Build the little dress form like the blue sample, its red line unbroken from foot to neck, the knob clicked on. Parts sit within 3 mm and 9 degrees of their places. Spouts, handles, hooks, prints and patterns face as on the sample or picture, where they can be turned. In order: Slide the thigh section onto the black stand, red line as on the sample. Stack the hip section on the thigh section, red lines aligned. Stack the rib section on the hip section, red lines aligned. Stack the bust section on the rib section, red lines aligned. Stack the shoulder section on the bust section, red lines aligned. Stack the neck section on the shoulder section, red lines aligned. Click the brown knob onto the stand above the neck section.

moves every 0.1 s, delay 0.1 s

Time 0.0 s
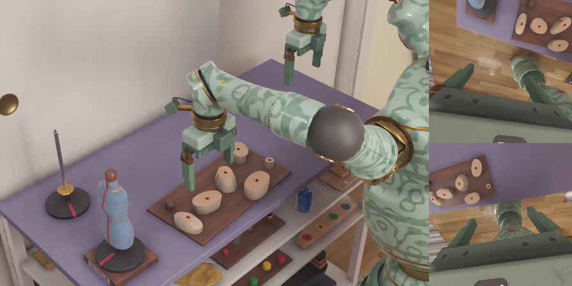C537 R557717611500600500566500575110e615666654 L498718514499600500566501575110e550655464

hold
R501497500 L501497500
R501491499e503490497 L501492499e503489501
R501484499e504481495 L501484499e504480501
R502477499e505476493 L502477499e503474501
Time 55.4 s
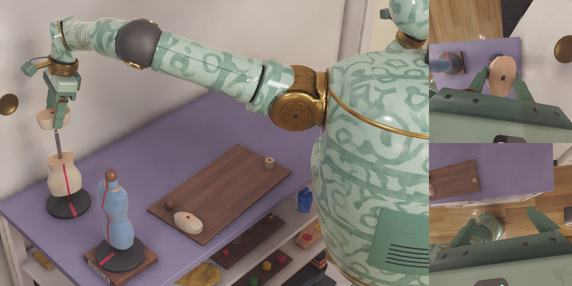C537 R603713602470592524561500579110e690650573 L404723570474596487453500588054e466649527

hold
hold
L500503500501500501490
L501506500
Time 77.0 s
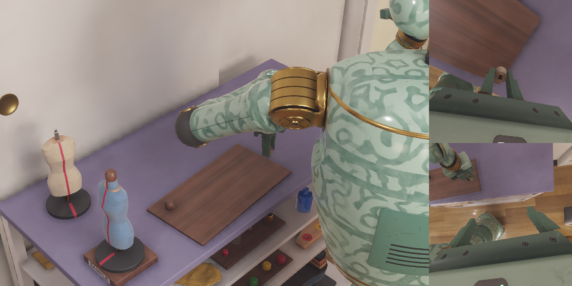C537 R603713602469592524561500579110e690650573 L534773609500600501547499588025e487714554

L461475489499518500500
L458479488499520500500e472476478
L457481487500520500500
L458482487500520500500
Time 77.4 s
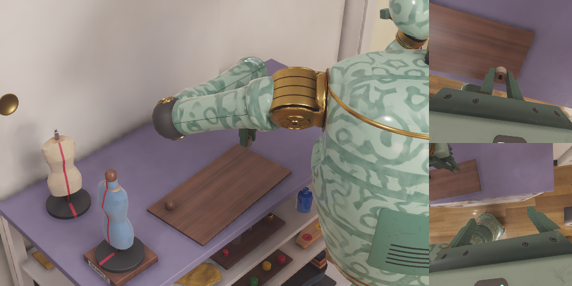C537 R603713602469592524561500579110e690651573 L517763604500600500569500572025e475704545

L457482488500520501500
L457482488500520501500
L458482488499520500500
L458481488499520500500
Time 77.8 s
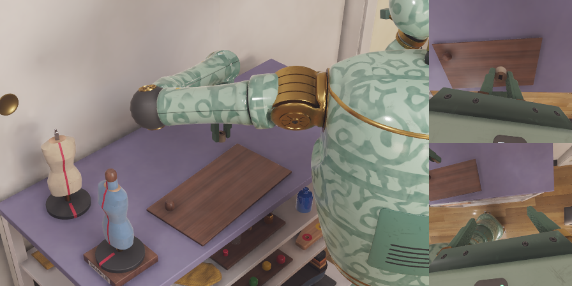C537 R603713602469592524561500579110e690651573 L500755598500600500587500549025e466688536

L457481488500520500500
L457481488500521500500
L458481488500521500500
L458482488500520500500
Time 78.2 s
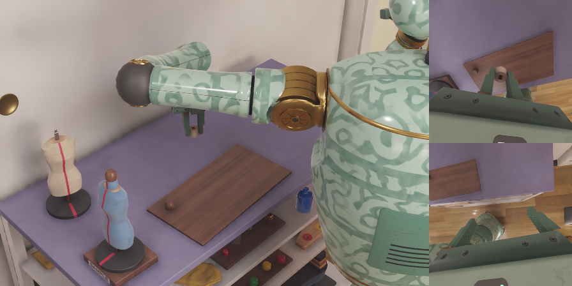C537 R603713602469592524561500579110e690651573 L482747593500600500598500521025e463667528

L457482488500520500500
L457481488500520501500
L458481488500520501500
L458481488500521500500
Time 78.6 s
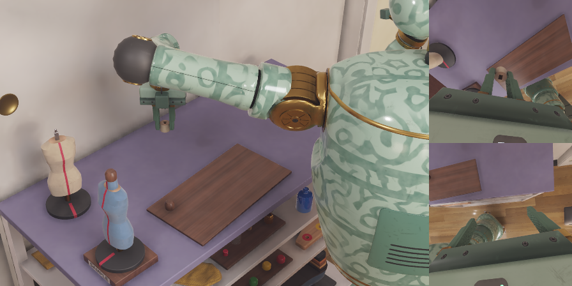C537 R603713602469592524561500579110e690651573 L464740588499600501600501493025e464654523

L458481488500521500500
L458481488500520501500
L458482488499520501500
L458482488499521501500
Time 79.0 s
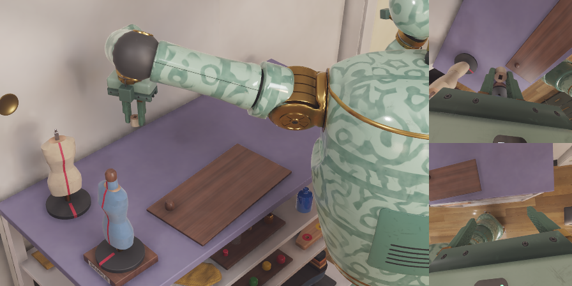C537 R603713602469592524561500579110e690651573 L446732583500600501593500464025e465650518

L458482489500521500500
L458482488500520500500
L458484488500520501500
L458487489500521501500
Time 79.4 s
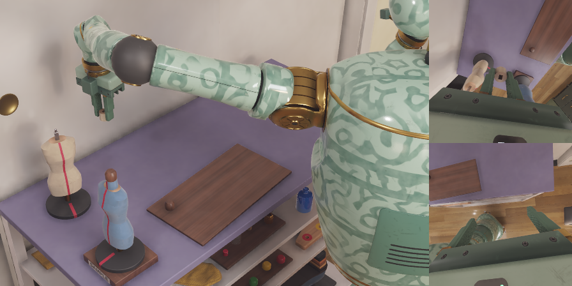C537 R603713602469592524561500579110e690651573 L429724578500600501578500438025e464653517

L457490489500521501500
L458494489500520501500
L460499490500519501500
L465503491500517501500
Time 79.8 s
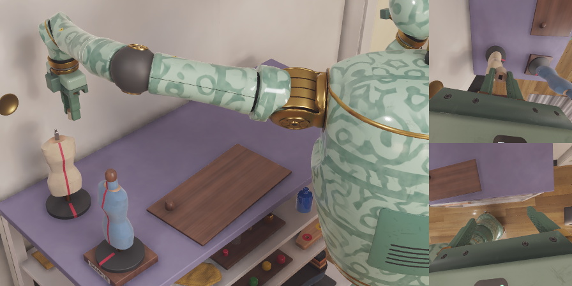C537 R603713602470592524561500579110e690651573 L411721573500600501557501418025e463661522

L476508494500512501500
L487510497500506501500
L494506499
L498502499500501501500
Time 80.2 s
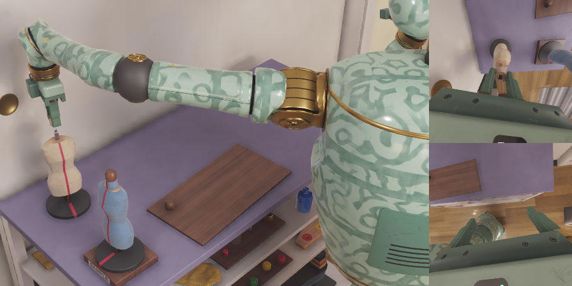C537 R603713602470592524561500579110e690651573 L404725571500600501547501412025e463668527

hold
hold
L501503500499500500490
L501506499
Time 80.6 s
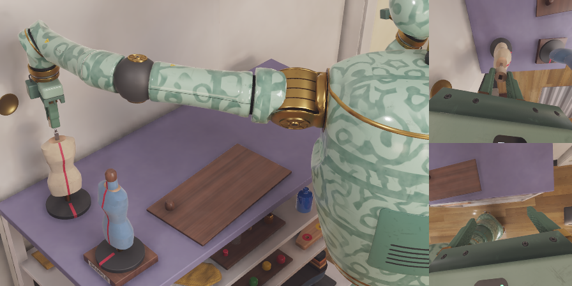C537 R603713602470592524561500579110e690650573 L404725570500600501547501412025e463668527

L501508499
L501507499
L501507499
L500507499
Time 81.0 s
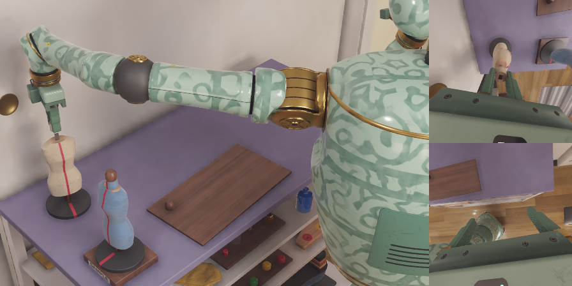C537 R603713602470592524561500579110e690651573 L404729570500600500547500412023e463669527

L500507500
L500506500
hold
hold
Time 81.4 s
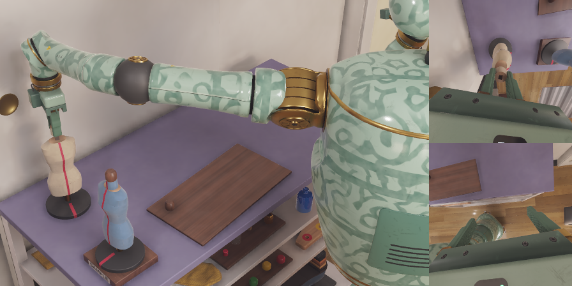C537 R603713602470592524561500579110e690651573 L404731570500600500547500412023e463670528

hold
L501505500
L500509500
L500511499
L500509499
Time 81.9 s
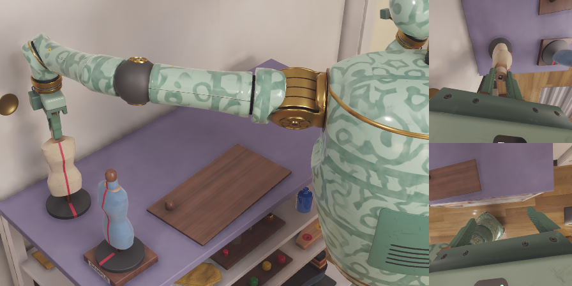C537 R603713602470592524561500579110e690651573 L404734570500600500547501412023e463671528

hold
hold
L500500500
hold
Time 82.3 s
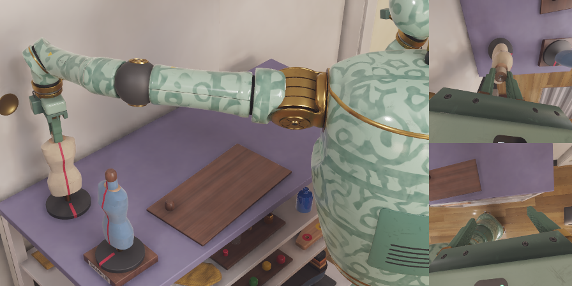C537 R603713602470592524561500579110e690650573 L404736570499600500547501412023e463671528

hold
L501500500500499500523
hold
hold
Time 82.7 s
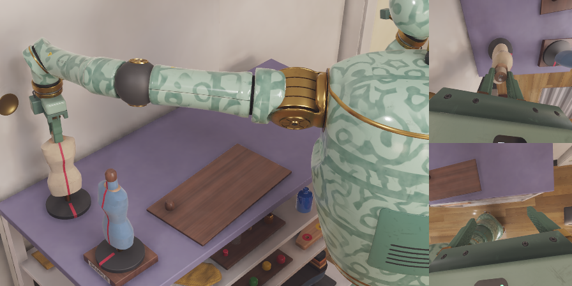C537 R603713602470592524561500579110e690651573 L404736570499600500548500412046e463671528

hold
L500499499
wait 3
L500494500
L502487500
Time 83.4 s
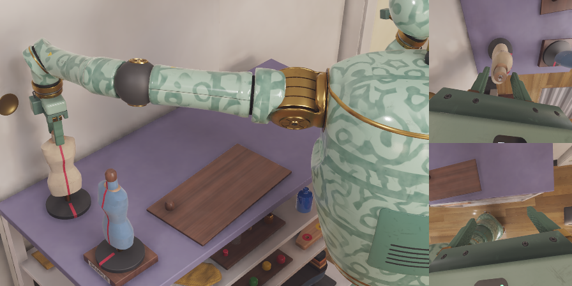C537 R603713602470592524561500579110e690651573 L404736570500600500548500412046e463671528

L509480499500498500500
L518480498500495500500
L530493497500492500500
L540511496500490499497
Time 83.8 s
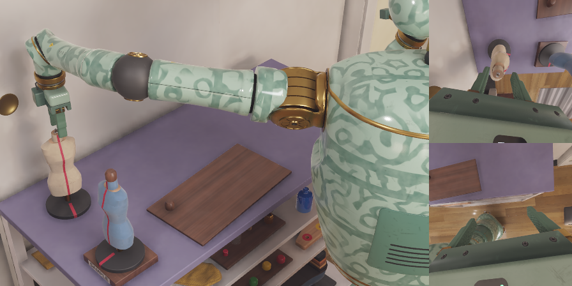C537 R603713602470592524561500579110e690650573 L409728570499600500552501414046e463660521

L545524495500488499500
L546529495501487499500
L546531495501488499500e502490490
L546531495500488499500
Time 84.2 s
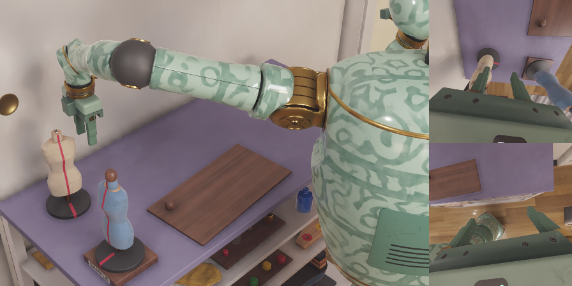C537 R603713602470592524561500579110e690650573 L430740569499600501567501426043e464652514

L546530496500488499500
L546530496500488499500
L545530496500488500500
L545530496500488500500
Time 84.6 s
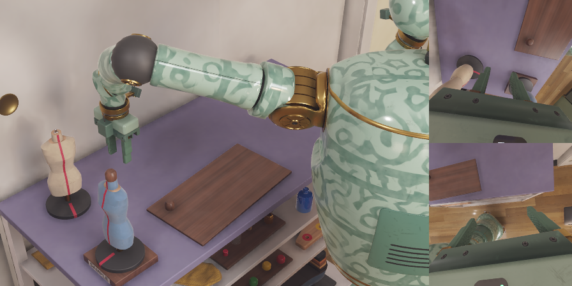C537 R603713602470592524561500579110e690650573 L446752568499600501578501437043e465650516

L544531496500488499500
L542532497500489499500
L536532497500490500500
L528531498500492500500
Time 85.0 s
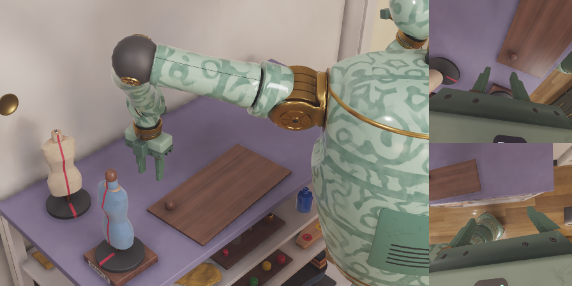C537 R603713602470592524561500579110e690650573 L466767567499600500588501452043e463656521

L516525498
L507517499500498500500
L502508499
hold
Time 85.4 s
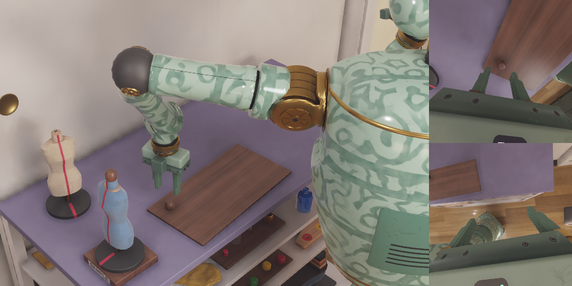C537 R603713602470592524561500579110e690650573 L470775566499600500590501456043e463663524

hold
hold
L500505500
L500512500501500500500
L501520499
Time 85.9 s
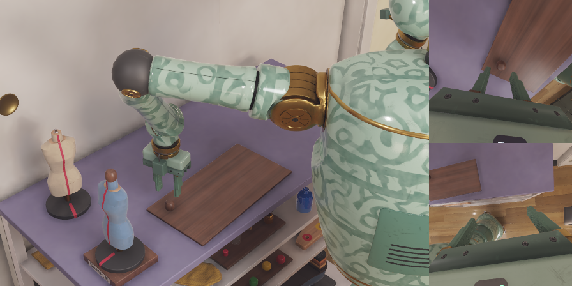C537 R603713602470592524561500579110e690650573 L470778567499600501590501456043e462665524

L501523499
L501521499
L500515499
L500508500
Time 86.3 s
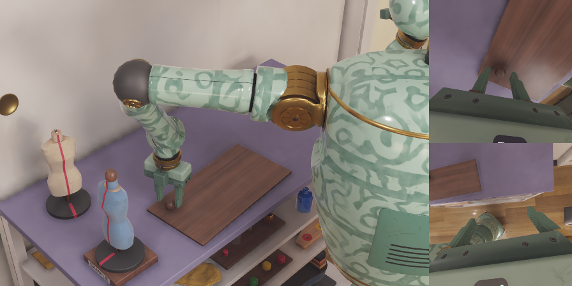C537 R603713602470592524561500579110e690650573 L470786566499600501590501456043e462672526

hold
hold
L500499500500500500460
L500499500500500500460
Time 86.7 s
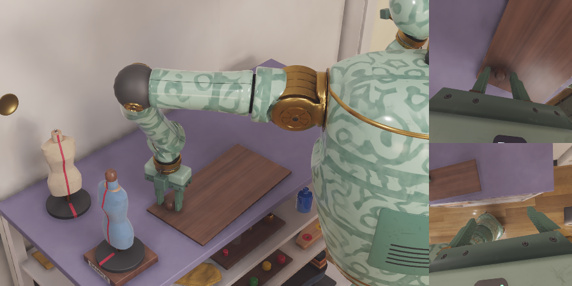C537 R603713602470592524561500579110e690650573 L471787566499600501590501456043e462672526

L500499500500500500466
hold
hold
hold
L500494499500500500508
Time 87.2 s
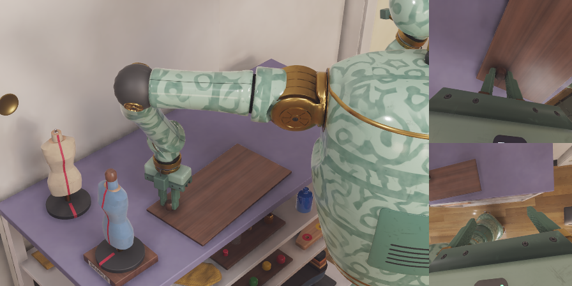C537 R603713602470592524561500579110e690650573 L471787566499600501590501456024e462672526

L500486499
L499474500
L496464501500499500508
L488457501500497499500
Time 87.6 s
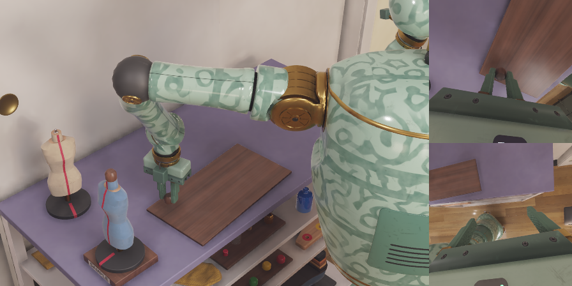C537 R603713602470592524561500579110e690650573 L469775567499600501590502457024e463664524

L479455501500495499500
L471456502500493500500e505470485
L466459503500491500500
L463461503500490500500
